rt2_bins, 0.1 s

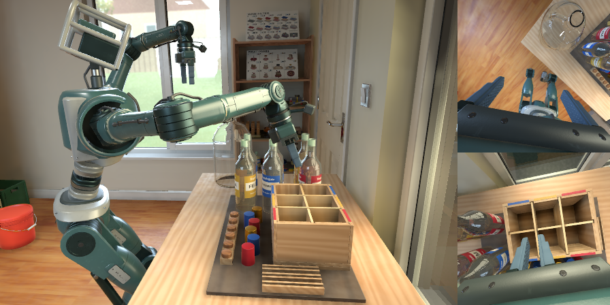R 533 -450 243, 34 -15 -93, -42 -91 -1, 18. L 388 151 460, 0 0 -100, 0 -100 0, 110. Base. Camera 30 -1167 509, 36 89 -26, 92 -38 -3

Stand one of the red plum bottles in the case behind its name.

0 142 138 137 126 125 133 214 128 128 128 128 128 128 0 128 128 128
